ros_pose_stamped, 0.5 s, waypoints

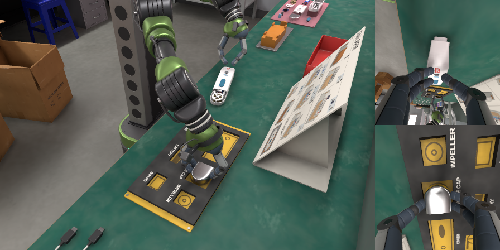R 503 -672 27, 0 0 -100, -100 8 0, 44, tips 0 -30 144, 12 31 146, -12 31 146. L 400 -186 74, 7 -56 -83, 99 12 0, 14, tips 0 16 146, 12 -15 147, -12 -14 146. Base. Camera 676 -1121 603, -33 68 -66, 90 43 0
right_pose: {position: {x: 0.5025, y: -0.6721, z: 0.0275}, orientation: {x: 0.677, y: -0.736, z: 0.001, w: 0.001}}
right_gripper: {position: 0.0441}
right_thumb: {thumb_x: 0.0000, thumb_y: -0.0300, thumb_z: 0.1437}
right_index: {index_x: 0.0115, index_y: 0.0309, index_z: 0.1460}
right_middle: {middle_x: -0.0115, middle_y: 0.0315, middle_z: 0.1461}
left_pose: {position: {x: 0.3996, y: -0.1855, z: 0.0738}, orientation: {x: 0.632, y: 0.717, z: -0.196, w: 0.219}}
left_gripper: {position: 0.0136}
left_thumb: {thumb_x: 0.0000, thumb_y: 0.0161, thumb_z: 0.1456}
left_index: {index_x: 0.0115, index_y: -0.0148, index_z: 0.1465}
left_middle: {middle_x: -0.0115, middle_y: -0.0144, middle_z: 0.1462}
base: {forward: 0.0000, left: 0.0000, turn_left: 0.000}

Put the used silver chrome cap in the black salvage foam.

right_pose: {position: {x: 0.5022, y: -0.6725, z: 0.0271}, orientation: {x: 0.677, y: -0.736, z: 0.001, w: 0.001}}
right_gripper: {position: 0.0517}
right_thumb: {thumb_x: 0.0000, thumb_y: -0.0334, thumb_z: 0.1439}
right_index: {index_x: 0.0115, index_y: 0.0339, index_z: 0.1462}
right_middle: {middle_x: -0.0115, middle_y: 0.0354, middle_z: 0.1462}
left_pose: {position: {x: 0.3999, y: -0.1856, z: 0.0738}, orientation: {x: 0.632, y: 0.717, z: -0.196, w: 0.219}}
left_gripper: {position: 0.0137}
left_thumb: {thumb_x: 0.0000, thumb_y: 0.0166, thumb_z: 0.1455}
left_index: {index_x: 0.0115, index_y: -0.0146, index_z: 0.1464}
left_middle: {middle_x: -0.0115, middle_y: -0.0151, middle_z: 0.1461}
base: {forward: 0.0001, left: 0.0000, turn_left: 0.000}
